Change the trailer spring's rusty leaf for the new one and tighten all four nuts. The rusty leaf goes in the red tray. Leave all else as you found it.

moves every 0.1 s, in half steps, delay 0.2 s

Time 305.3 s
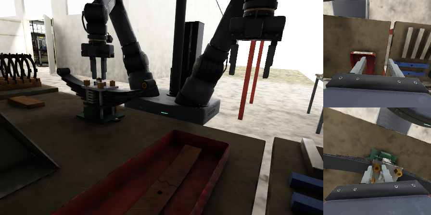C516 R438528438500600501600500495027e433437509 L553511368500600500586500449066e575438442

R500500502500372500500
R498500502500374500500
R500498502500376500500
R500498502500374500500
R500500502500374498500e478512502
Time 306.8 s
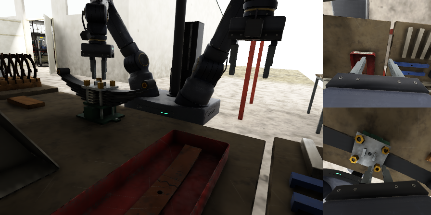C516 R438528438500600500400500500027e422443510 L553511368500600500586500449066e575438442

R500498502500554500500
R500498502500588500493
R500500502500612500504
R500500502500624500500
R500500502500626500500
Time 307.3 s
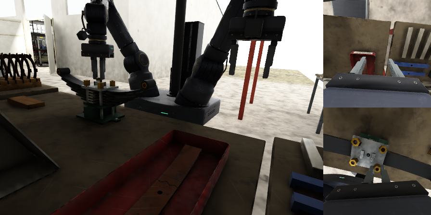C516 R438528438500600500404500528018e423442510 L553511368500600500586500449066e574438442

R502500502500628500500
R502500502500626500500
R502500502500628500500
R502498502500626500500
R502498502500624500500
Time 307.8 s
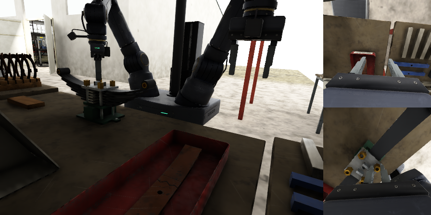C516 R438528438500600500482500598018e427440510 L552511368500600500586500449066e574438442

R502498500500626500500
R502498500500626500500
R502498500500628500500
R502498500500628500500
R502498500500626500500
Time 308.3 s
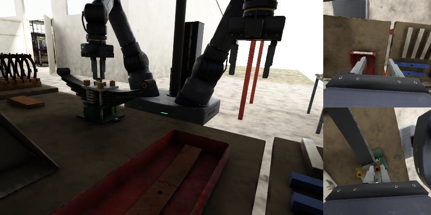C516 R438528438500600500580500560018e431438509 L553511368500600500586500449066e575438442

R502498500500628500500
R500498498500626500500
R500498498500628500500
R500498498498628500500
R500498498498628502500
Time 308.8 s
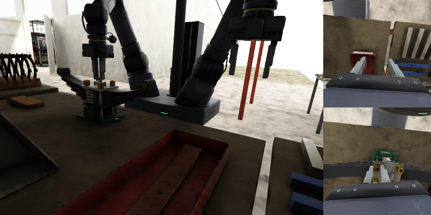C516 R438528438501600501589500454018e435437509 L553511368500600500586500449066e575438442

R500498500498628502500
R498498500500626500500
R498498500500626500500
R498498500500626500500
R498498500500626502500
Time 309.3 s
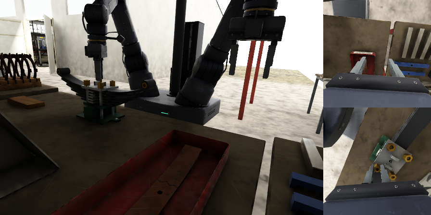C516 R438528438501600500498500400018e438435508 L553511368500600500586500449066e575438442

R498498502500626502500
R498498502500624502500
R498498502500604502500
R500498502500578502510
R500498502500544500509
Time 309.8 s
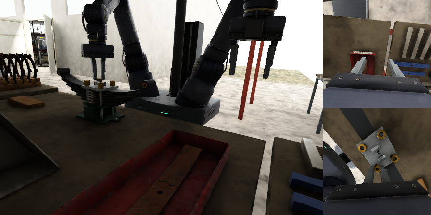C516 R438528438501600500410501457018e442434508 L553511368500600500586500449066e575438442

R500496502
hold
hold
hold
hold
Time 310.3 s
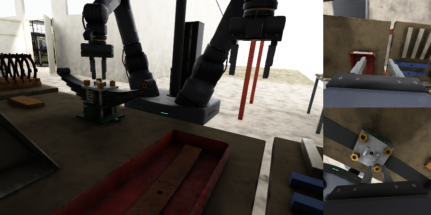C516 R438528438501600500400501493027e443434508 L553511368500600500586500449066e574438442

hold
R501498504500474500500
R501498504498444500500
R500500502498410500500
R498500502500388500500
R498498502500374500500
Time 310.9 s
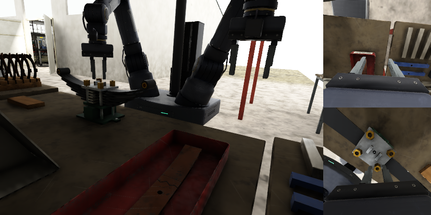C516 R438528438501600499405500468027e442434508 L553511368500600500586500449066e575438442

R500498502500374500500
R500498502500372500500
R500500502500376500500
R500500502500372498500
R501500504500372500500
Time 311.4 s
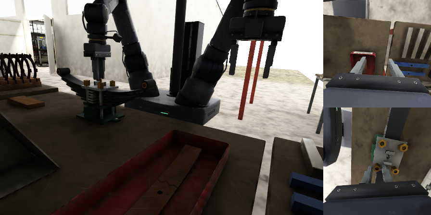C516 R438528438500600500484500401027e439435508 L553511368500600500586500449066e575438442

R498498502500376500500
R500498502500372500500
R500500502500372500500
R500500502500374500500
R500500502500372498500
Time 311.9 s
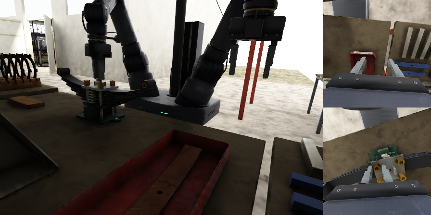C516 R438528438500600500582500443027e436436509 L553511368500600500586500449066e575438442

R498498502500374498500
R498498502498374500500
R500498502498374500500
R501500504500372500500
R500500502500374500500
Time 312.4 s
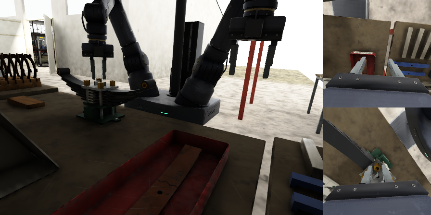C516 R438528438500600500587500549027e432437509 L553511368500600500586500449066e575438442

R500498502500372500500
R500498502498374500500
R500500502498372500500e478510502
R500500502500372500500
R498500502500374500500
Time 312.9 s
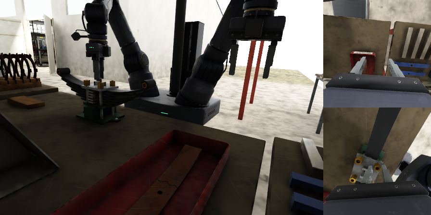C516 R438528438500600500494500600027e429439510 L553511368500600500586500449066e575438442

R500498502500374500500
R500498502500372500500
R500498502500378500485
R500500502500396498500
R500500502500422500500
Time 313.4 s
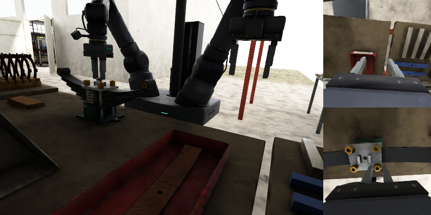C516 R438528438500600500408500539027e424441510 L553511368500600500586500449066e575438442

R500500502498456500500
R500498502498488500500
R500498502500524500500
R500498502500554500493
R500500502500588500504
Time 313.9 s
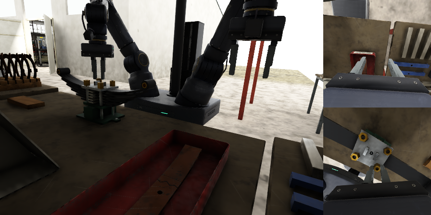C516 R438528438500600499400500495018e422443510 L553511368500600500586500449066e575438442

R500500502500612500500
R500500502500624500500
R500500502500628500500
R500500502500626500500
R500500502500626500500
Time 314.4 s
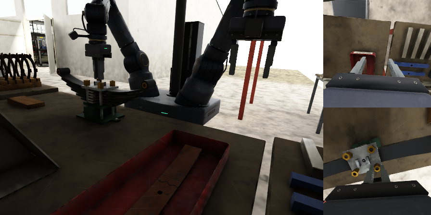C516 R438528438500600500432500574018e425441510 L553511368500600500586500449066e575438442

R502500502500626500500
R502500502500628500500
R502500502500628500500
R502500502500628500500
R502500502500628500500
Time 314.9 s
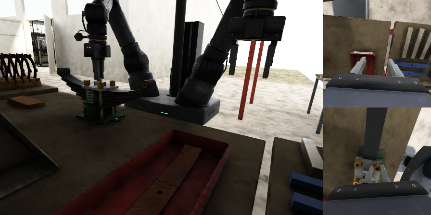C516 R438528438500600500536500593018e429439510 L552511368500600500586500449066e574438442

R502498502500628500500
R500498502500626500500
R500498502500628500500
R500498500500628500500
R500498500500628500500
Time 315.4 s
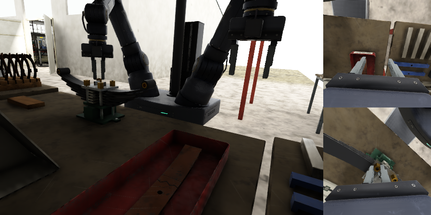C516 R438528438500600500600500509018e433437509 L553511368500600500586500449066e574438442

R500498500500626500500
R500498500498626500500
R500498500498624500500
R500498500500624500500
R500498502500628500500
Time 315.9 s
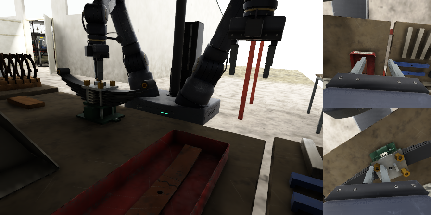C516 R438528438501600500551500414018e436436509 L553511368500600500586500449066e575438442

R500498502500628500500
R500498502500626502500
R500498502500626502500
R500498502500628500500
R500498502500624500500
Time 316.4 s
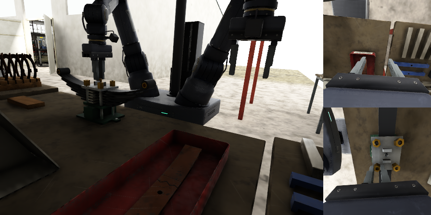C516 R438528438500600500445500416018e439435508 L553511368500600500586500449066e575438442

R500498502500604500500
R500498502500578500510
R500498502500544500509
R500496502
hold
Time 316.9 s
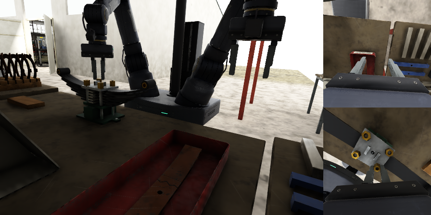C516 R438528438501600500401501489018e443434508 L553511368500600500586500449066e575438442

hold
hold
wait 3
R500498502500476500500
R500498502500446500500
R500500502498410500500
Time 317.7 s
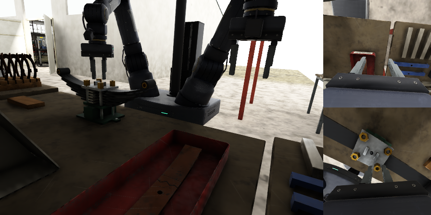C516 R438528438501600500400501492027e443434508 L553511368500600500586500449066e575438442

R500500502498388500500
R500498502500376500500
R500498502500376500500
R500500502500376500500
R499500504500372500500
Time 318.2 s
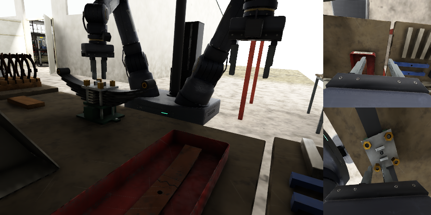C516 R438528438500600500435500424027e440435508 L553511368500600500586500449066e575438442

R498498502500374500500
R500498502500374500500
R500500502500376500500
R501500504500376500500
R498502502500374500500
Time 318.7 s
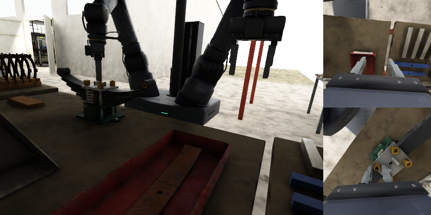C516 R438528438500600500540500408027e437436509 L553511368500600500586500449066e575438442

R500504502500378500500
R500504502500398500500
R500500502500424500500
R498498502500458500500
R500498502500484500482
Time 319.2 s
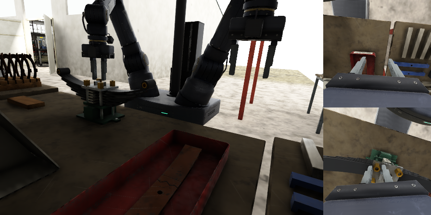C516 R438529438500600500599500489027e434437509 L553511368500600500586500449066e575438442

hold
hold
hold
hold
hold
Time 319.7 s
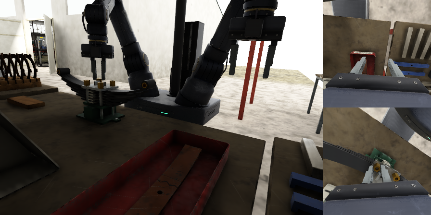C516 R438529438500600500600500508019e433437509 L553511368500600500586500449066e575438442

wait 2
R500500502500534500500
R500500502500568500500
R500500502500586500500
R500500502500588500500
R502500502500590500500
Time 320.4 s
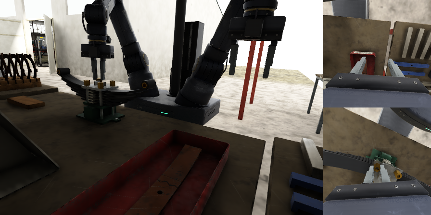C516 R438529438500600500599500485018e434437509 L553511368500600500586500449066e574438442

R502500502500584500500
R502498502500554500500
hold
hold
hold
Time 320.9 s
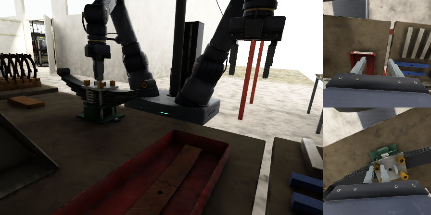C516 R438529438500600501568500427018e436436508 L552511368500600500586500449066e575438442

R502496502500502498510
R502492502500502498509
R502480500498500500500
R505468495498492500507
R509472480500470500500
R514488463502446500500
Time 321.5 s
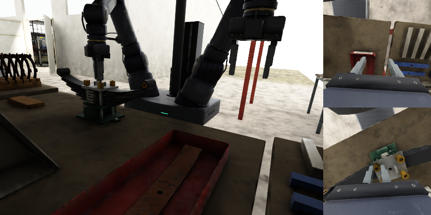C516 R438528438500600500567500425028e436436509 L552511368500600500586500449066e575438442

R522496441500420500500
R528498430500404500500
R528498432500404500500e484524432
R524502441500416500500
R515508461498442500500
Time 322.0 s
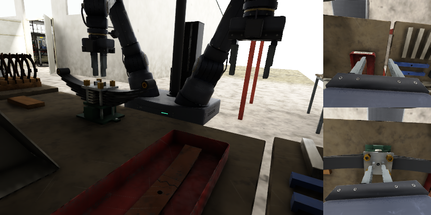C516 R443524426500600500595500469025e435438500 L553511368500600500586500449066e575438442

R510514476498464500500
R504520489498482498500
R500522498
R499516504500500500500
R501506504500500500484
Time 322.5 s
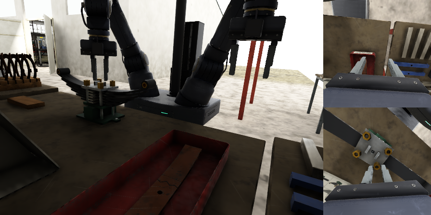C516 R446526416500600500599500516025e433443489 L553511368500600500586500449066e575438442

hold
hold
hold
hold
hold
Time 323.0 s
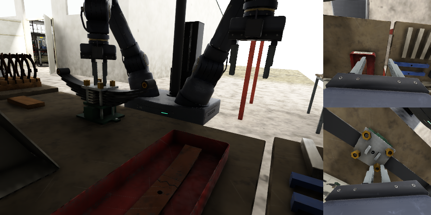C516 R446529416500600500599500517018e432443489 L553511368500600500586500449066e575438442

R500498502500530500500
R500498502500558500500
R500498502500574500500
R500498502500576500500
R500498502500576500500
R500498502500570500500
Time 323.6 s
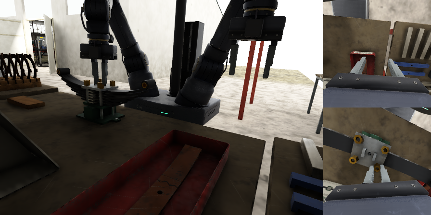C516 R446529416500600500599500486018e434442489 L553511368500600500586500449066e574438442

R500498502500546500500
R502498502500522500500
hold
hold
R500496502500502500510
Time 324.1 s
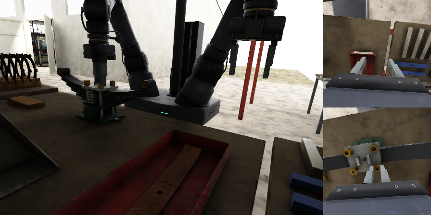C516 R446529416500600500582500443018e437441488 L553511368500600500586500449066e575438442

R500492502500502500509
R499478504500504500500
R493466507500508500507
R477470516500522500500
R456488528500538500500
R440498537500550500500
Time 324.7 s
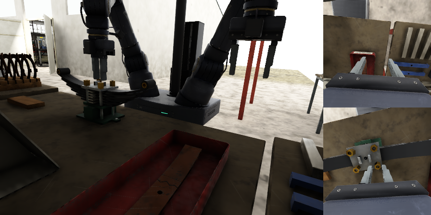C516 R445524417500600500580500439025e437440490 L553511368500600500586500449066e575438442

R436500540500554500500
R451508531500542500500
R467514522500528500500
R486520511500512500500
R493524505
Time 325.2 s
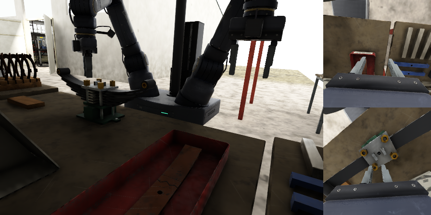C516 R432525425501600500550500414025e436438498 L553511368500600500586500449066e575438442

R498516502
R500506502500500500484
hold
hold
hold
hold
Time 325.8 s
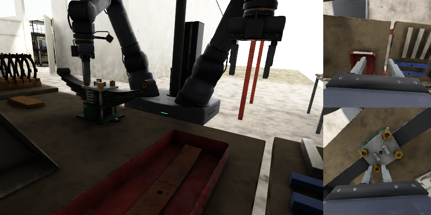C516 R431529426501600500547500412025e435439497 L553511368500600500586500449066e575438442

hold
hold
hold
R500498502500532500500
R500498500500566500500
R500498502500584500500
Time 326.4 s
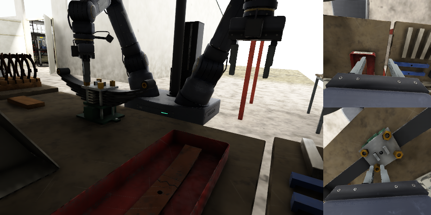C516 R431529426501600500546500411018e435439497 L553511368500600500586500449066e574438442

R500498502500586500500
R500498502500586502500
R500498502500588502500
R500498502500584500500
R500498502500580500500
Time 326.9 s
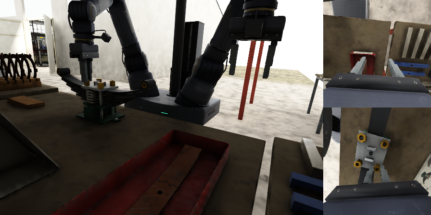C516 R431529426500600500474500403018e439438496 L553511368500600500586500449066e575438442

R500498502500552500500
hold
hold
hold
R500498502500506500500
